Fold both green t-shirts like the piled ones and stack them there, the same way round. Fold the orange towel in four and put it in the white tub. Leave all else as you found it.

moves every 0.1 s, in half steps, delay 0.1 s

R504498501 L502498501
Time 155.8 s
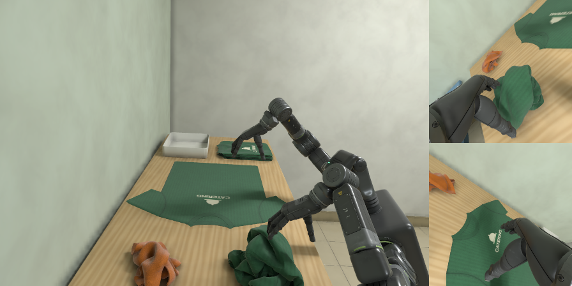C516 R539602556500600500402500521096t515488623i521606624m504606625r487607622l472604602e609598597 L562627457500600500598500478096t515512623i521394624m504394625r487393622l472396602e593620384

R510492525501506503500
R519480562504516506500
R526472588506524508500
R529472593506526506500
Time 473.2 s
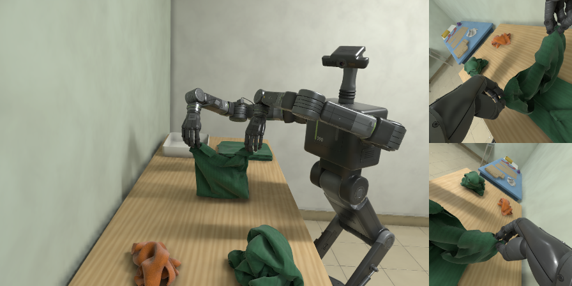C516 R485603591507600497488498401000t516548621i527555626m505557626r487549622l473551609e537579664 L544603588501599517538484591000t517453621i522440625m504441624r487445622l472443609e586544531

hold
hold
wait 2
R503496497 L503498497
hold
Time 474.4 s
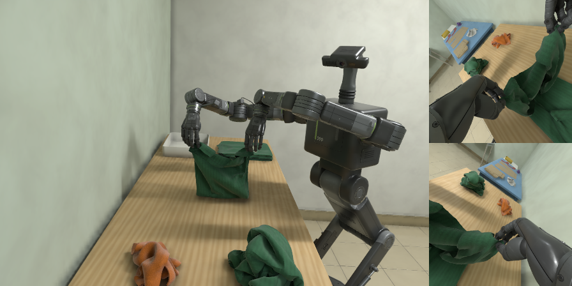C516 R485603590507600497488498401000t516548621i527555626m505557626r487549622l473551609e537579664 L544603587501599517538484591000t517453621i522440625m504441624r487445622l472443609e586544531

R498538451500500506500 L537536449495494502500
R498536453499500508500 L537536449497492501500
R499534455502500507500 L537536454496492501500
R498534457502500507500 L537536456496494501500e499526466
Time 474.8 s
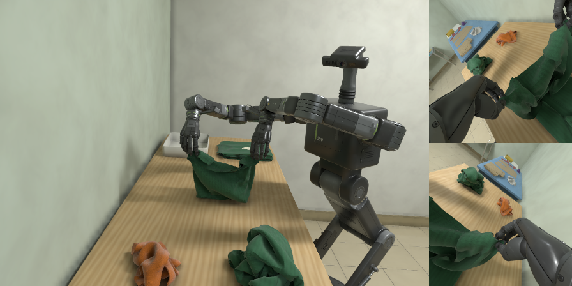C516 R483610582503600497488497401000t516548621i527555626m505557626r487549622l473551609e536582659 L551610578499599514535487593000t517453621i522440625m504441624r487445622l472443609e586546523

R500534458501500509500 L534534459494494500500e498538463
R502534458500500511500 L532536458494494500500
R502534458500500511500 L529536459493494502500e500530475
R501532460500500511500e498510480 L529534459494494500500e499542472
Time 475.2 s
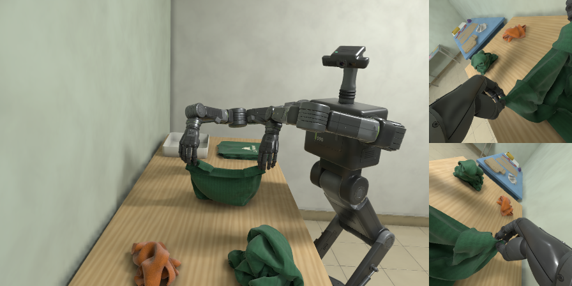C516 R483618573497600498488498401000t516548621i527555626m505557626r487549622l473551609e535586654 L557618569498599510530491595000t517453621i522440625m504441624r487445622l472443609e586553515

R503534461501500509500 L528532461494494500500e502540471
R502528463501500509500 L528530463494494500500e503542473
R504522476500500506500 L519522475494496500500
hold
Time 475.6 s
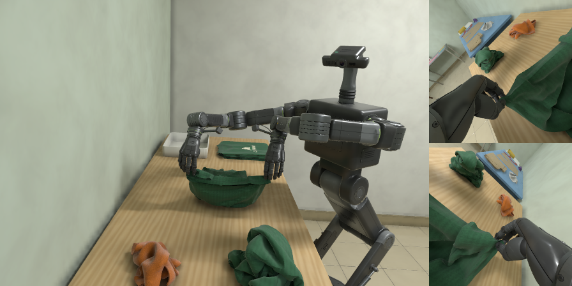C516 R482626565491600499489498401000t516548621i527555626m505557626r487549622l473551609e534588649 L563626561497600505526496596000t517453621i522439625m504441624r487445622l472443609e586561509

R502498501
hold
hold
hold
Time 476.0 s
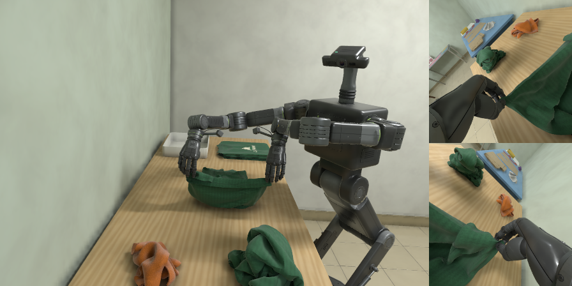C516 R482627564489599498489497401000t516548621i527555626m505557626r487549622l473551609e534589649 L563627560498600504526497597000t517453621i522439625m504441624r487445622l472443609e586562509

hold
hold
hold
hold
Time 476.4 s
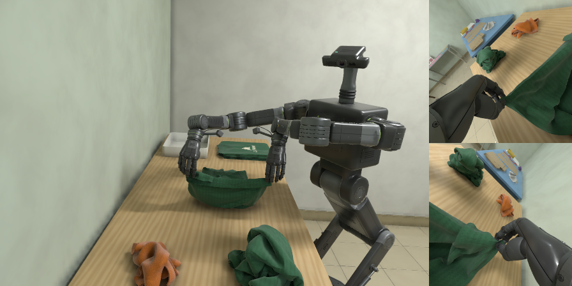C516 R482627564489599498489497401000t516548621i527555626m505557626r487549622l473551609e534589649 L563627560498600504526497597000t517453621i522439625m504441624r487445622l472443609e586562508

hold
hold
R503496499
hold
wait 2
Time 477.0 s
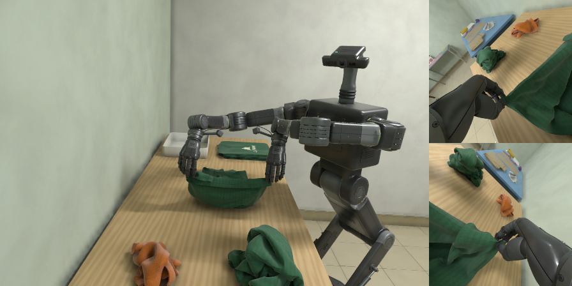C516 R482627564489599498489497401000t516548621i527555626m505557626r487549622l473551609e534589649 L563627560498600504526497597000t517453621i522439625m504441624r487445622l472443609e586562509

Re503520491
Re506536483
Re509542480
Re510540478
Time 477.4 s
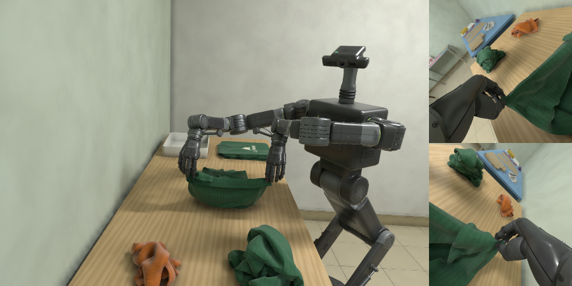C516 R482626564489599498489497401000t516548621i527555626m505557626r487549622l473551609e535592648 L563627560498600504526497597000t517453621i522439625m504441624r487445622l472443609e586562509

Re510538476
Re511536474
Re511536470
R503510484e511532463 L503510484e503520486
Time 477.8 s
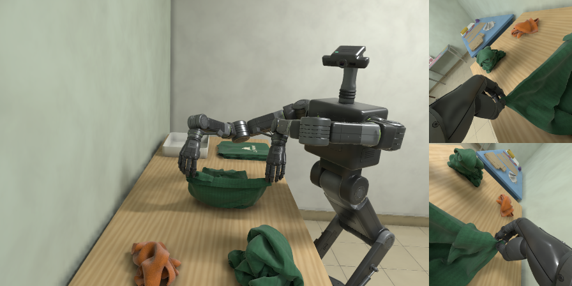C516 R482626564489599498489497401000t516548621i527555626m505557626r487549622l473551609e537600643 L563627560498600504526497597000t517453621i522439625m504441624r487445622l472443609e586562509

R502534458 L504532459498498499500e510540465
R501548437 L503550437496496499500e516546455
R503554431502500501500 L503556431494496498500e518540460
R503552431 L502554433492498497500e520528462
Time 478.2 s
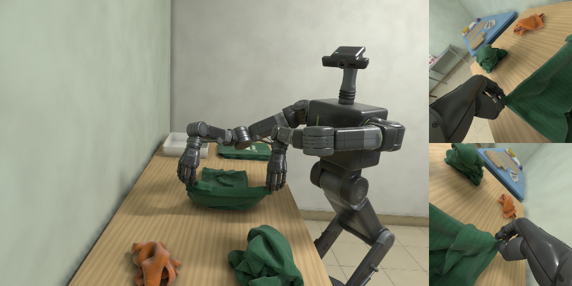C516 R482634554490599498489497401000t516548621i527555626m505557626r487549622l473551609e539606634 L563634550498600502524499597000t517453621i522439625m504441624r487445622l472443609e588568502

R502552435 L504554436492498499500t503474485e519520464
R503550437 L503550437e521520465
R503540444 L501542443498498499500e521514463
R503534448 L500536445e523510464
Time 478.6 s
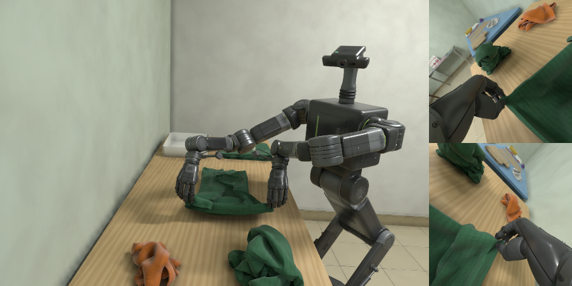C516 R482646541490599499489498401000t516548621i527555626m505557626r487549622l473551609e541606621 L563646537499600498523503597000t517453621i522439625m504441624r487445622l472443609e593574494

R504536453 L500534447e522508467
R502532452 L500532447
R502534452 L501534448
R503528456 L501530456
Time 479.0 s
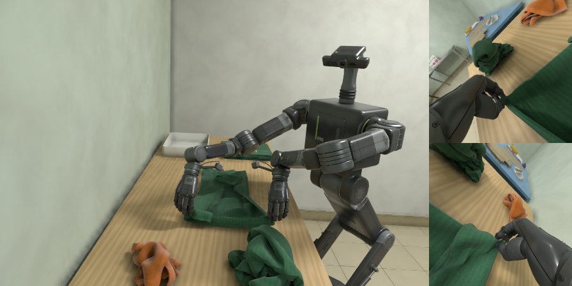C516 R482654531490599499488498401000t516548621i527555626m505557626r487549622l473551609e543605610 L563653526500600498522502597000t517453621i522439625m504441624r487445622l472443609e597576487

R504518470 L500522468
R503512480 L502514477m501509496
R500510483 L500510481
R500510483e517438434 L500512481
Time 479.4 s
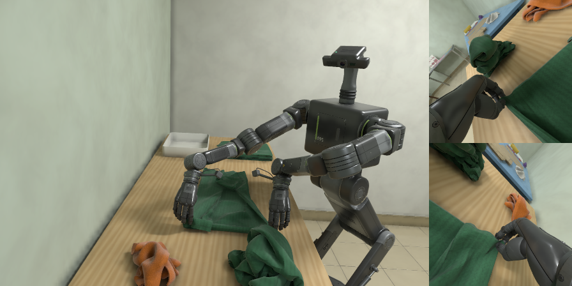C516 R482658524489599499488498401000t516548621i527555626m505557626r487549622l473551609e545600599 L562658519500600497522502597000t517453621i522439625m504441624r487445622l472443609e601578483

R509510486e518434436 L501510485
Re513462464 L503504492
hold
hold
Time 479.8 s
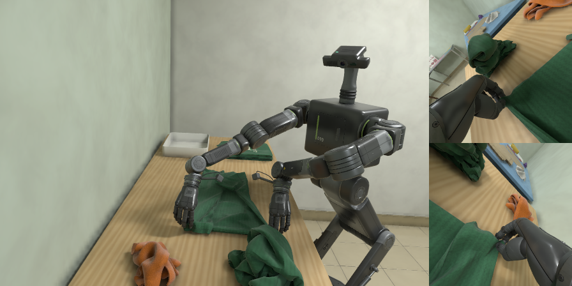C516 R483660521489599499489498401000t516548621i527555626m505557626r487549622l473551609e548589588 L562660516500600498522502597000t517453621i522439625m504441624r487445622l472443609e602578481

hold
R503498503
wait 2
L499498502
hold
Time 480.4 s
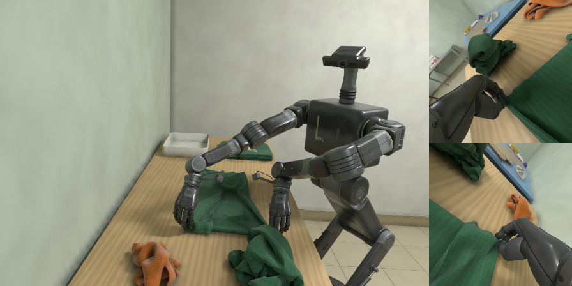C516 R482660521489599499488498401000t516548621i527555626m505557626r487549622l473551609e548589588 L562660516500600497522503597000t517453621i522439625m504441624r487445622l472443609e602578481

hold
L501498503
hold
L499496502
R501496503e496514511 L493482502
Re495528521 L485466501
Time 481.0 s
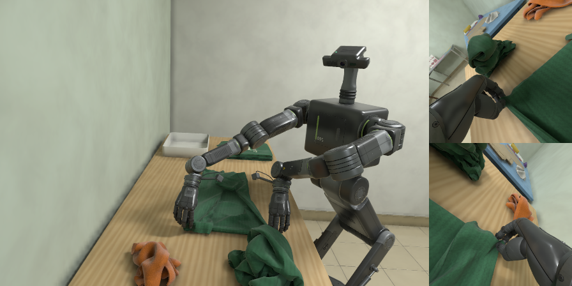C516 R482660521489599499488498401000t516548621i527555626m505557626r487549622l473551609e548589588 L562660517500600498522502597000t517453621i522439625m504441624r487445622l472443609e602578482

R503498503e495528521 L478458501
R508500503e497520514 L476458502
Re499510508 L465466503501500504500
L452476504502500507500
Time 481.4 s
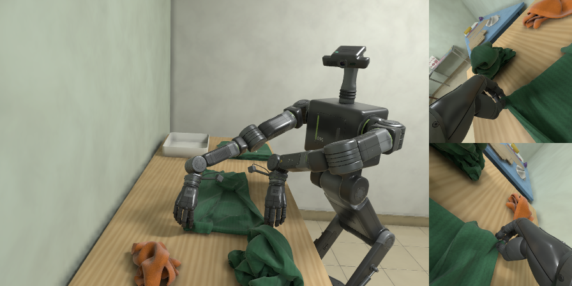C516 R483660522489599499488498401000t516548621i527555626m505557626r487549622l473551609e547593592 L557652517499600498522503597000t517453621i522439625m504441624r487445622l472443609e601574482

L446482504502500507500
L444484504500500506500e482492521
L444498504e481498525
L447514505e479512529
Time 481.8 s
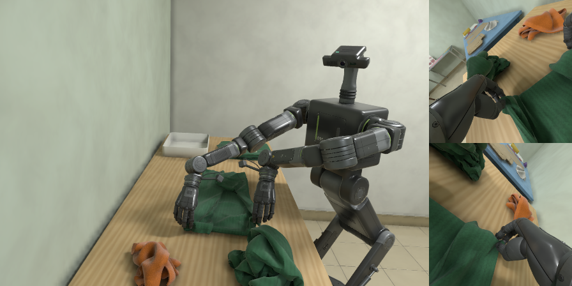C516 R483660521489599499488498401000t516548621i527555626m505557626r487549622l473551609e547595593 L545649517495600498522503597000t517453621i522439625m504441624r487445622l472443609e599572485

L450524504501500503500e482520528
L453526502
L465524503
L482518502
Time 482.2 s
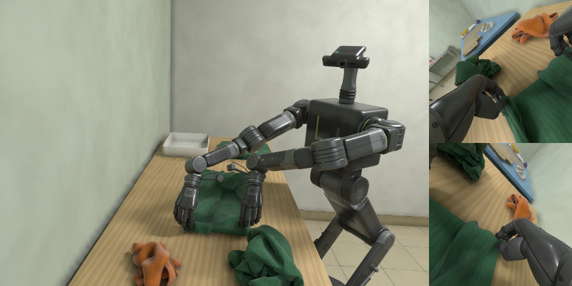C516 R483660521489599499488498401000t516548621i527555626m505557626r487549622l473551609e547595593 L534654518494600499522502598000t517453621i522439625m505441624r487445622l472443609e594575492

L491516501
L494516500t503476487i498521492m500508497
R504498501t503520489i492484493m500490495r500502500l499502500 L496510501t501483492i498517494m500506498
R504498499t501504498i493492497m500495498r500505500l500505500 L499502497t500487494i498514495m500505498
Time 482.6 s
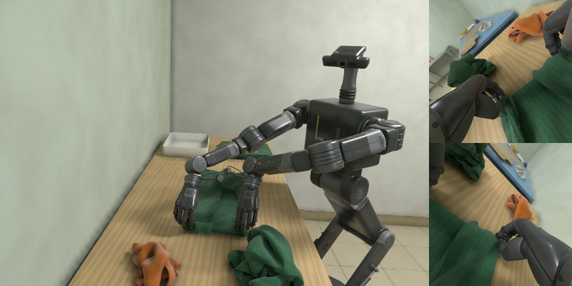C516 R483660521489599499488498401000t516548621i527555626m505557626r487549622l473551609e547595593 L532657518494600499522502597000t517453621i523439626m504441624r487445622l472443609e593578494

Rt500488503i496502499m500503499r500510500l500508500 Lt499492496i497511496m500504498r500499500l500499500
Rt502488504i498500499m500500499r500506500l500505500 L503498497t499503500i499506498m500501499r500497500l500497500
R504496499t503481504i498506499m500505499r500508500l499509500 L503498497t498515503i499497499m500495500r500492499l500493500
Rt502488502i499503500m500502500r500503500l500504500 Lt499513504i500499500m500498501r500495500l500495500
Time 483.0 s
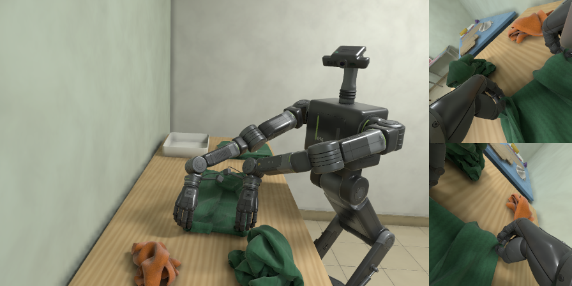C516 R483660521489599499488498401004t515539624i521557625m504558625r487558622l472558609e547594592 L531658518494600499522502597000t516456621i521441625m504441624r487443622l472441609e593579494

R506496500t501486500i500507500m500506500r500507500l500507500 L501498498t499518503i500492500m500493501r500491500l500492500
Rt500499499i500501500m500501500r500502500l501503500 L501498498t500507501i500497500m500498500r500497500l500496500
R506498502t499497499i500506500m500506500r500507500l500508500e503492492 L501498496t500508500i500493500m500493500r500492500l500492500
R504494501t499502500i500503500m500503500r500503500l500504500e503490492 L503496497t500500499i500499500m500499500r500499500l500498500
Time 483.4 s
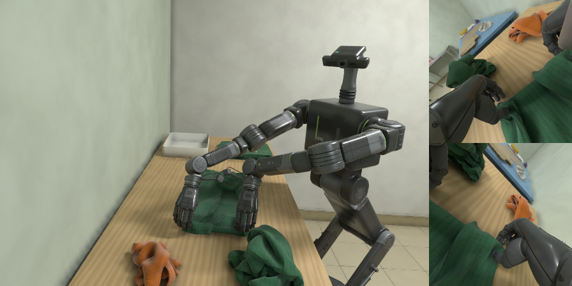C516 R483660521489599499488498401021t516527624i521563625m504563625r487563622l473565609e548593591 L531658517494600499522503598022t515472625i521435625m504435625r487435622l472433609e593579494

R506474502499500497500t499495500i500508500m500508500r500508500l500508500e488514523 L506478500t500505500i500494500m500494500r500494500l500494500
R506452506498500493500t500499500i500502500m500503500r500502500l500502500e477522547 L508456503t500501500i500498500m500499500r500499500l500498500
R511444512500500489500t500493500i500507500m500507500r500507500l500507500e477508543 L507444505t500507500i500493500m500493500r500493500l500493500
R509438510500500489500t500498500i500501500m500502500r500502500l500502500e484490528 L506442506t500502500i500498500m500498500r500498500l500498500
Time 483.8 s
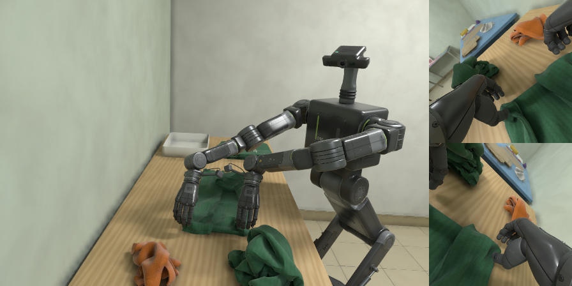C516 R483654521492600498488497401029t515525624i521569625m504569625r487569622l472572609e546595595 L532652517494600499522503597030t515475624i521431625m504431625r487430622l472428609e594576492

R510438508499500491500t500493500i500507500m500507500r500507500l500507500e484486516 L508444503t500507500i500493500m500493500r500493500l500493500
R508440507499500491500t500490500i500510500m500510500r500510500l501508500 L508446503t500510500i500490500m500490500r500490500l501492500
R506460506498500493500t500490500 L508464503m500491500
Rl500506500 L504486501l500494500
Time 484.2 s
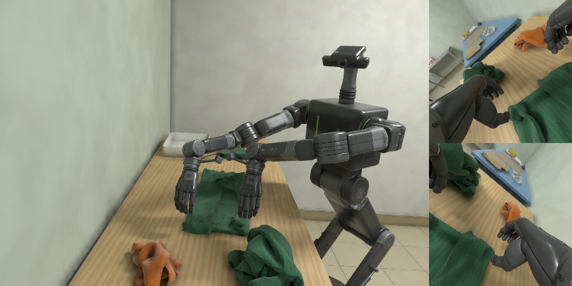C516 R485643522499600498488498401047t515516624i521578625m504578625r487578622l473580610e542593600 L533641518494600499522503598047t515484624i521422625m504421625r487421622l472419610e595570490

L502496501
hold
hold
hold
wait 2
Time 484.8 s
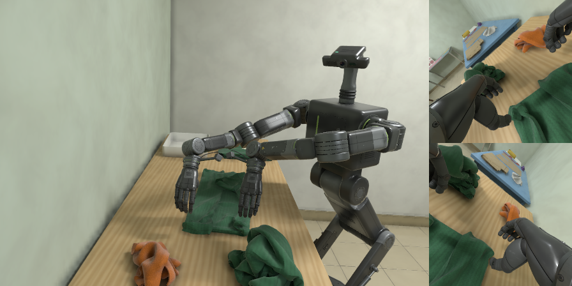C516 R485642522500600497488497401055t515512624i521581625m504582625r487582622l472584610e542592601 L534641518494600499522503598055t515488624i521418625m504418625r487418622l472415610e595569490

R503498503
hold
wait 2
B499500497
B497502488
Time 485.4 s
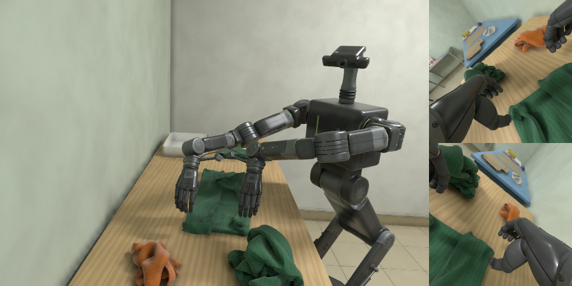C516 R485642523500600497488497401055t515512624i521581625m504582625r487582622l472584610e542592601 L533641518494600499522503597055t515488624i521418625m504418625r487418622l472415610e595569490

B494504474
B491507460
B488509448
B487510439
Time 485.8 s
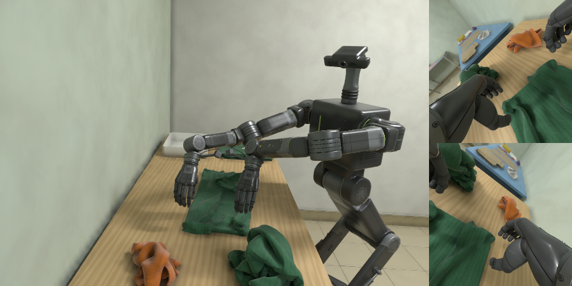C516 R483642537500600497479497402055t515512624i521581625m504582625r487582622l472584610e546593608 L531641527494600499531502595055t515488624i521418625m504418625r487418622l472415610e591569493

B485511432
B484512428
B484512428
B485512431
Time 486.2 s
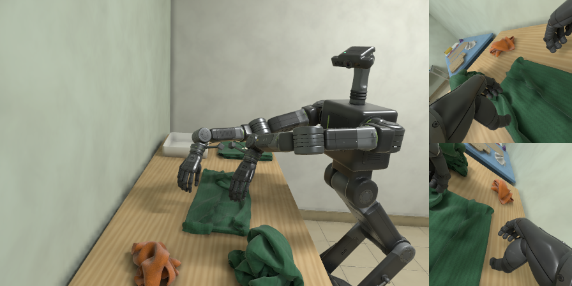C516 R484642570499600498459497409055t515512624i521581625m504582625r487582622l472584610e560593625 L529641550494600501550503586055t515488624i521418625m504418625r487418622l472415610e581569504

B486511437
B488509445
B491507457
B494505470
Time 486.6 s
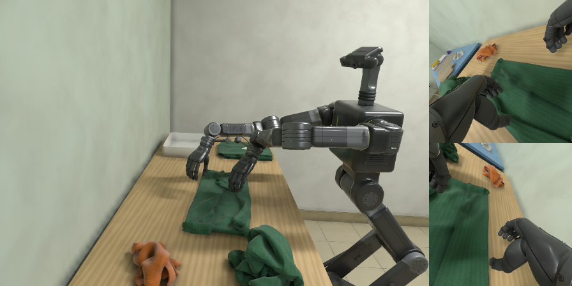C516 R491642597498600498443497418055t515512624i521581625m504582625r487582622l472584610e576592639 L532641570494600502565503576055t515488624i521418625m504418625r487418622l472415610e574569516

B496502483
hold
hold
hold
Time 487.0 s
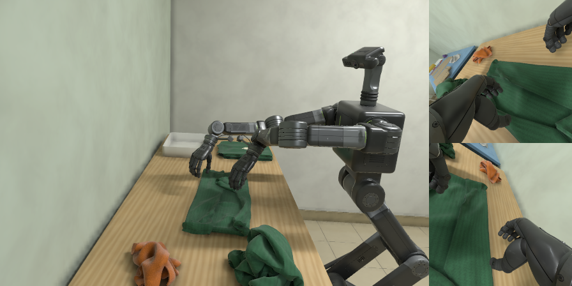C516 R493642603498600498440497420055t515512624i521581625m504582625r487582622l472584610e582592642 L533641575494600502568503573055t515488624i521418625m504418625r487418622l472415610e572569520

hold
R504496499
hold
hold
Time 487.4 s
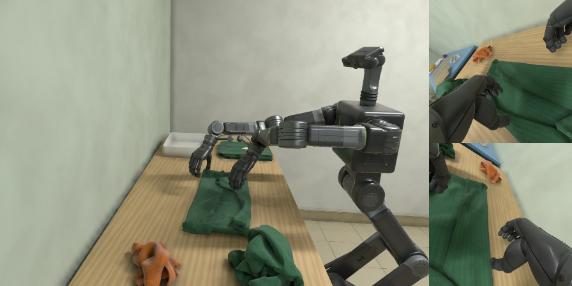C516 R493642603498600498440497420055t515512624i521581625m504582625r487582622l472584610e582593642 L533641574494600502568503573055t515488624i521418625m504418625r487418622l472415610e572569520

hold
R518496515500508500500 L504498482500508500500l500501500
R537496528500518500500 L506498464500516500500
R548500538500522500500t500501500 L508498454498518499500i500501500r500501500
R555498543500526500500 L510498446498522499500
